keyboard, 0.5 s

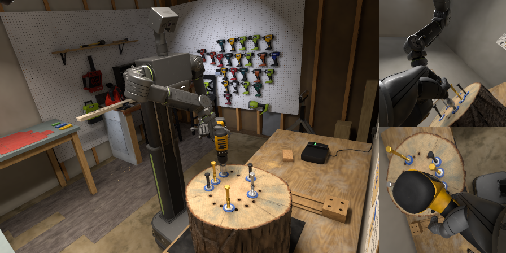R 119 463 925, 88 40 -25, -44 89 -13, 5, tips 28 26 94, 20 52 86, 4 36 76, -8 31 71, -24 44 69. L 5 519 1048, -2 57 -82, 5 82 57, 0, tips 29 -55 86, 17 -35 54, 5 -34 54, -8 -32 49, -19 -32 46. Base. Camera 1566, -5 38 92, 99 12 0

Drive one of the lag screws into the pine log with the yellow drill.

R> x5 thumb 0 1 0
